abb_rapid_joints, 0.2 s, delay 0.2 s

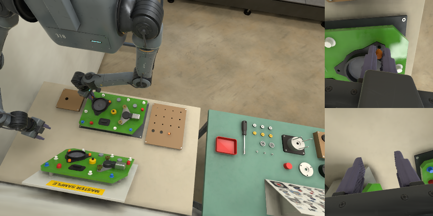R joints 17 42 -38 94 -82 -46 33, 370 -285 151, 0 0 -100, -99 15 0, 54. L joints 1 0 -84 81 -8 -81 -13, 77 -135 79, 0 0 -100, -96 26 0, 12. Torso joints 728. Base. Camera 540 354 1135, -40 -1 -92, -15 99 5
T_ROB_R: MoveAbsJ [17.3,42.0,-37.5,94.3,-82.0,-45.8,33.0], vmax, fine, tool0;
T_ROB_R: g_MoveTo 53.8;
T_ROB_L: MoveAbsJ [1.3,0.1,-84.4,81.4,-8.1,-81.4,-13.0], vmax, fine, tool0;
T_ROB_L: g_MoveTo 12.5;
Set_torso [728.1];
Set_base [0.0,0.0,0.0];

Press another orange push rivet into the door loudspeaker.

T_ROB_L: MoveAbsJ [1.6,-0.4,-84.7,78.8,-7.8,-79.2,-12.9], vmax, fine, tool0;
T_ROB_L: g_MoveTo 0.2;
